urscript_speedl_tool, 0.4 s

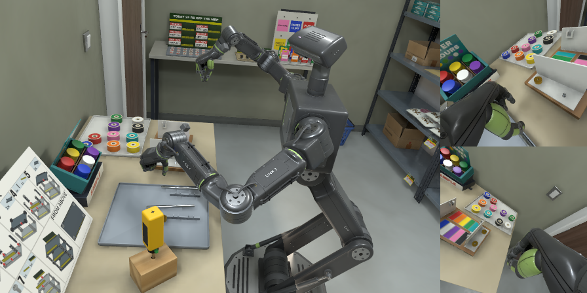R -26 530 1509, 1 100 -1, -100 1 7, 0, tips 14 38 124, 19 49 125, 7 44 69, -10 41 61, -21 40 55. L -165 739 1067, 9 97 22, 91 0 -40, 27, tips 16 -18 125, 15 -76 125, 6 -44 73, -10 -41 63, -22 -39 57. Base. Camera 1652, 5 50 86, 100 -9 0

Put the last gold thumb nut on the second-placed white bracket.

speedl(in_tool([0.000, 0.000, 0.000, 0.00, 0.00, 0.00]), a=5) # right
rq_move(255) # right
set_thumb([0.000, 0.000, 0.000]) # right
set_index([0.000, 0.000, 0.000]) # right
set_middle([0.000, 0.000, 0.000]) # right
set_ring([0.000, 0.000, 0.000]) # right
set_little([0.000, 0.000, 0.000]) # right
speedl(in_tool([-0.176, 0.145, -0.050, -0.01, 0.01, 0.07]), a=5) # left
rq_move(183) # left
set_thumb([0.000, 0.000, 0.000]) # left
set_index([0.000, 0.000, 0.000]) # left
set_middle([0.000, 0.000, 0.003]) # left
set_ring([0.000, 0.000, 0.006]) # left
set_little([0.002, 0.000, 0.004]) # left
set_base([0.000, 0.000, 0.000])
